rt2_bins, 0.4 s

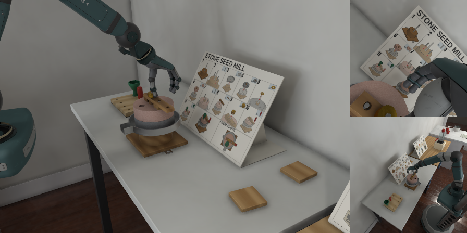R 578 150 191, 0 0 -100, 97 25 0, 53, tips 9 12 124, 24 80 125, 7 81 125. Base. Camera 366 -887 579, 21 88 -42, 97 -25 -5

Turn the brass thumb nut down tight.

0 120 128 128 128 128 128 94 131 128 128 128 128 128 128 128 128 128 128 128
